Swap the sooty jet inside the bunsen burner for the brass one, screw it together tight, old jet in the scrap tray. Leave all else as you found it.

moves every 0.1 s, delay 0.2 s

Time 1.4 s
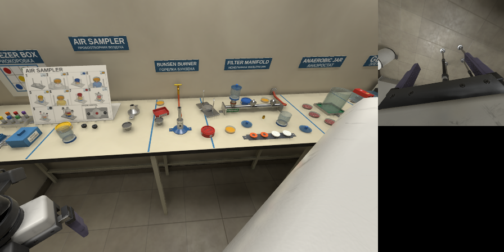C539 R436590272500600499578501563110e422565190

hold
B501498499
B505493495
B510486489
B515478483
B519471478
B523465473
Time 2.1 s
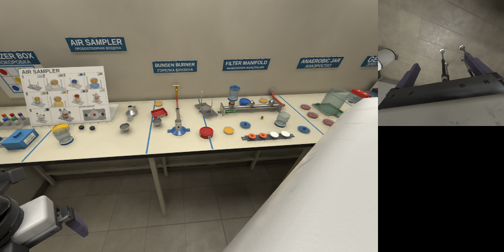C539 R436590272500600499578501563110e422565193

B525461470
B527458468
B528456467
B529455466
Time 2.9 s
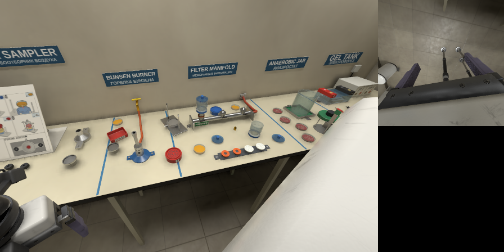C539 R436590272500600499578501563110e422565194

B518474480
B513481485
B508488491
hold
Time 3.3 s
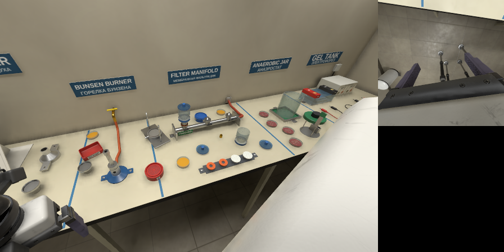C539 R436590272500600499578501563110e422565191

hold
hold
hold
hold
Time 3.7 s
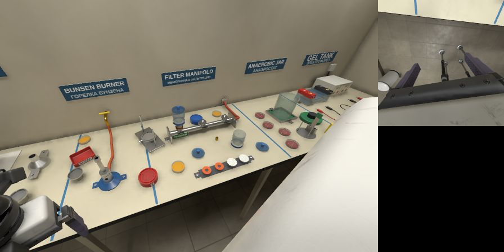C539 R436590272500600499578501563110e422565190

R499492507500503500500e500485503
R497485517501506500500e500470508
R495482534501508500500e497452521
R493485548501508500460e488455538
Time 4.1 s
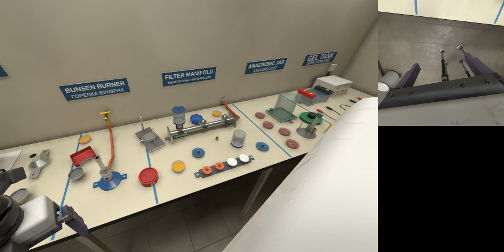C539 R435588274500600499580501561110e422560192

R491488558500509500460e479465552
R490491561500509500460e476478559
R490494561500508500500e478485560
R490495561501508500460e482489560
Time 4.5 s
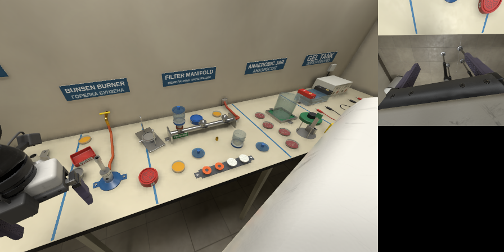C539 R432583292500600499586500551108e415545210

R490498561501508500461e486492559
R490500561501508500500
R490503560500508501500
R491506557500508501500
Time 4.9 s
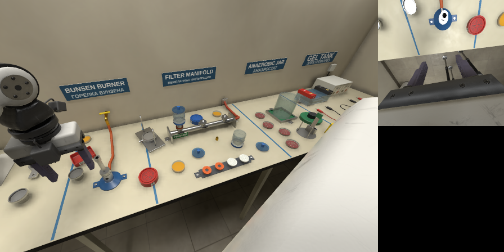C539 R428581316501600500591500541070e409541234

R493511544501508501500
R496515528501508500500
R498512512
R499505504
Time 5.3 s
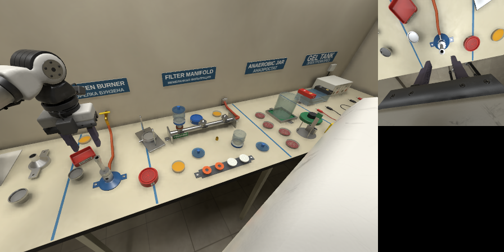C539 R424583336500600500595500531048e407543251

hold
hold
hold
hold
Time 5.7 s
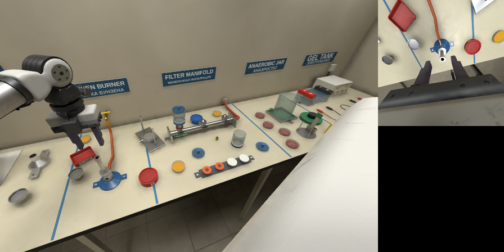C539 R424585338500600500596500528048e406544252

R499500499
hold
hold
hold
R502508497
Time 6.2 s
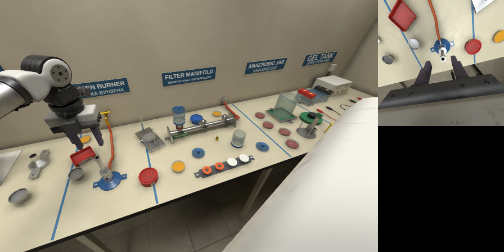C539 R424585338500600500596500528048e406544252

R504517494
R504529492
R504537492500501500500
R502542494e494517492
R501543498e495516496
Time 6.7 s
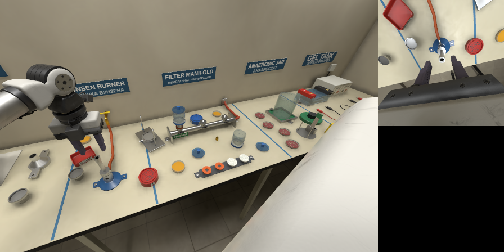C539 R425593336500600500596500528048e405549249

R500540500
R500536500
R500526500
R500516500
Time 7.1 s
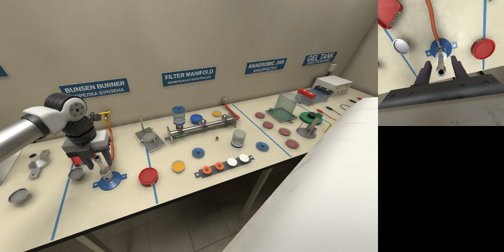C539 R425610335500600500596500527048e403555248

hold
R501502500
hold
R500500500500500500474
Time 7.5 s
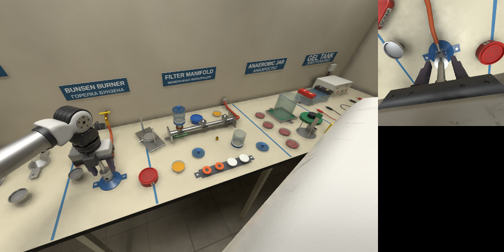C539 R425616335500600500596500527048e402557248

hold
hold
hold
hold
hold
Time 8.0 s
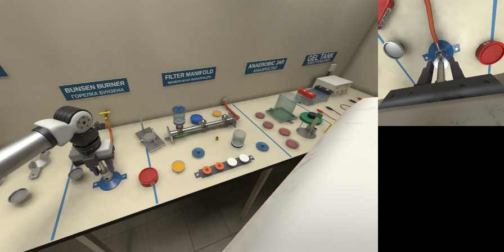C539 R425616335500600500596500527032e402557248

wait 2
R500500500500478500500
R500500500500456500500
R500500500500443500500
R500500500500442500500
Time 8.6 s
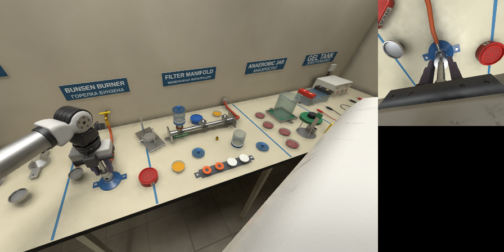C539 R425616335500600500590500544032e403555248

R500500500500442500500
R500500500500443500500
R500500500500443500500e502491499
R500500500501442500500e500499499
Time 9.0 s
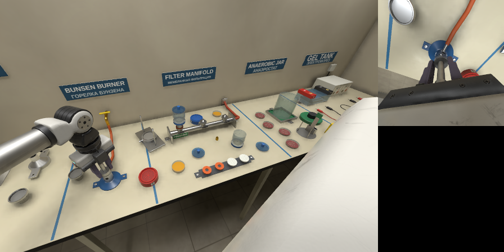C539 R425616335500600500532500595032e404550248

R500500500501442500500
R500500500501443499500e501499500
R500500500501443500500e500501500
R500500500501442500500
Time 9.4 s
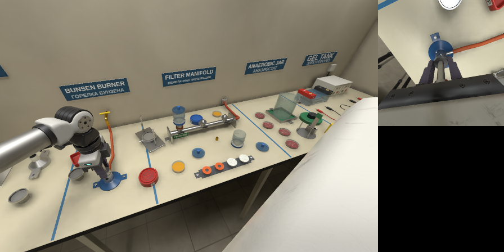C539 R425616335500600500455500590032e405548248

R500500500500442500500e499503500
R500500500500443500500e499503499
R500500500500443500500
R500500500501442500500e499502498
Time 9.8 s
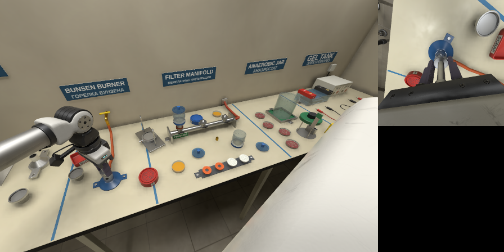C539 R425616335500600500405500531032e404549248

R500499500501442500500
R500499500500442499500e501497500
R500499500500443499500e500500500
R500498500500443499500e499503500
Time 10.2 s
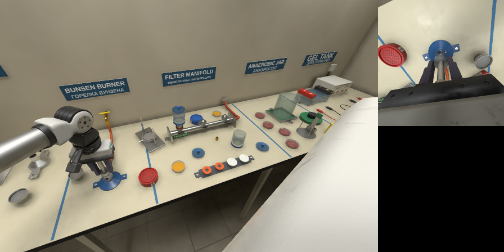C539 R425616335500600500411500455032e405548248

R500498500501443500500e500500499
R500497500501442500500e499503499
R500497500501442500500
R500497500501442499500e501497498
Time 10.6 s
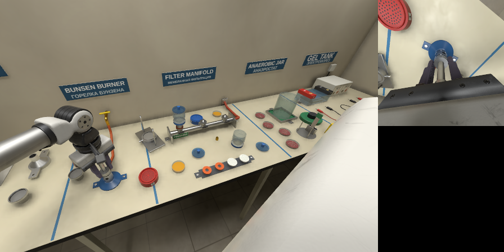C539 R425616335500600499469499405032e405549248

R500496500501442500500e500501499
R500496500501446500500e500501499
R500496500500465500500e501497500
R500496500500485500500
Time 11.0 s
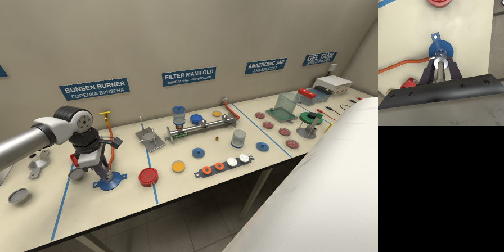C539 R425615334500600500546500411032e405549248

hold
hold
R500496500500500500510
hold
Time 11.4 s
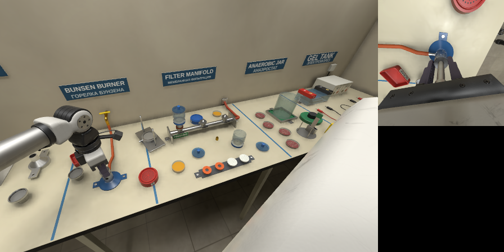C539 R425615334500600500564500423032e405548248

hold
hold
R500501500500504500500
R500502500500522500500
R501501499500542500500
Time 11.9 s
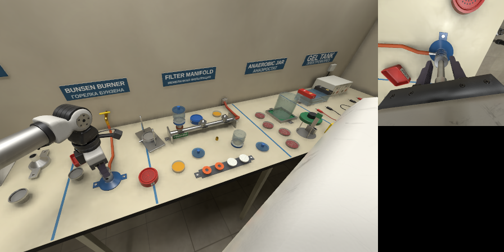C539 R425614335500600500564500423042e405548248

R501501499500554500500
R500501500500557500500
R500501500500558501500e495518501
R500500500500558501500
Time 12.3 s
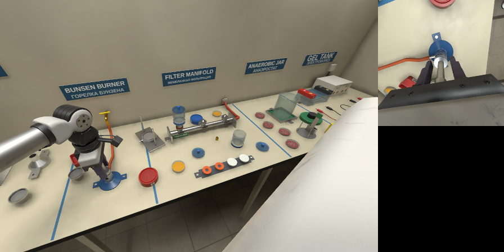C539 R425615335500600500513500401042e403553248

R500500500500558500500
R500500500500557500500
R500501500500557500500
R500501500500557501500
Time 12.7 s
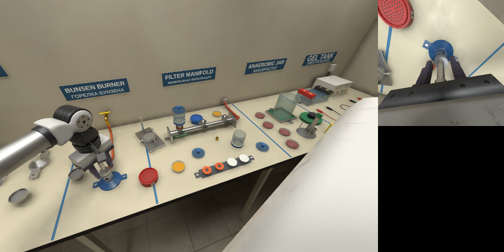C539 R425615335500600500431500428042e402559248

R500501500500558501500
R500500500500558500500e498514502
R500500500500558500500
R500500500500557500500
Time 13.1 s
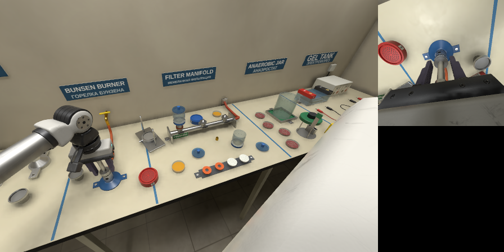C539 R425615335500600500401500489042e401564249

R501501500500557501500
R500500500500557501500
R500500500500558500500
R500500500499557500500
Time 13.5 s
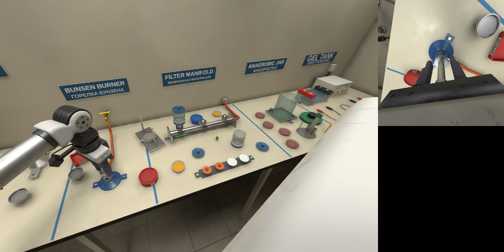C539 R425615335500600500422500562042e401568249

R500501500499557500500e499511503
R500501500500557501500
R500501500500558500500e500496498
R500500500500558501500
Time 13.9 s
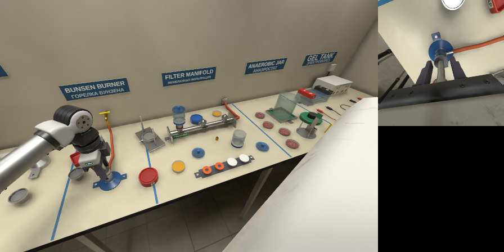C539 R425615335500600500489500599042e400572250

R500499500500557500500
R500501500500557500500
R500501500500557500500
R500500500500554501500
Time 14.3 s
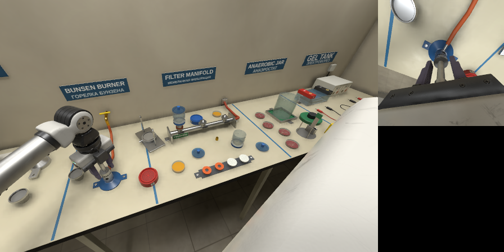C539 R425615335500600500563500578042e400571250

R500500500500536500500
R500500500500516500500
hold
R500500500500500500479
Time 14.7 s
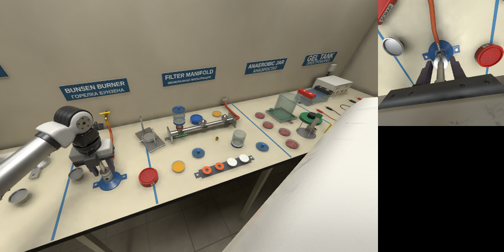C539 R425616335500600500596500528042e400573250

R500500500
hold
hold
hold
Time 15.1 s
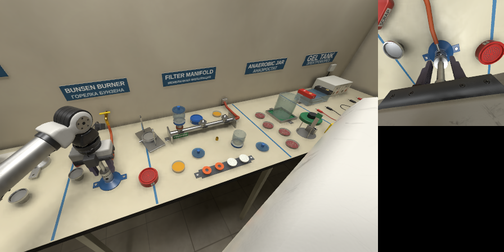C539 R425616335500600500596500527032e400573250

hold
R500500500500496500500
R500500500500478500500
R500500500500458500500
R500500500500445500500
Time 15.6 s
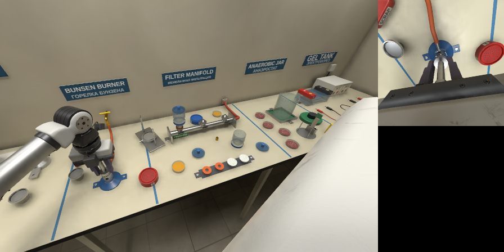C539 R425616335500600500593500537032e400572250

R500500500500443500500
R500500500500442500500
R500500500500442500500
R500500500500442500500
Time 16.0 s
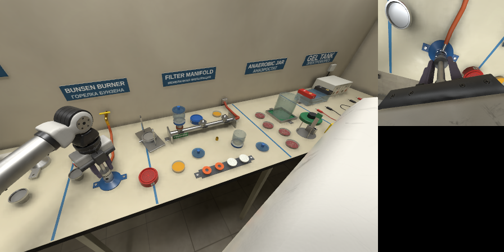C539 R425616335500600500532500595032e400569249

R500500500500443499500
R500500500500443499500
R500500500500443500500
R500499500500442500500
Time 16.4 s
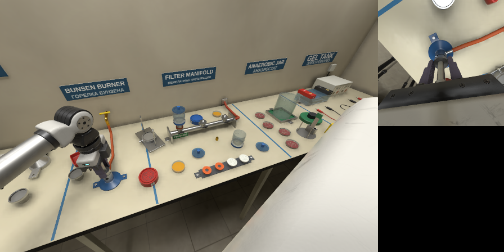C539 R425616335500600500465500594032e401565249

R500499500500442500500
R500499500500443500500
R500499500500443500500
R500499500500443500500
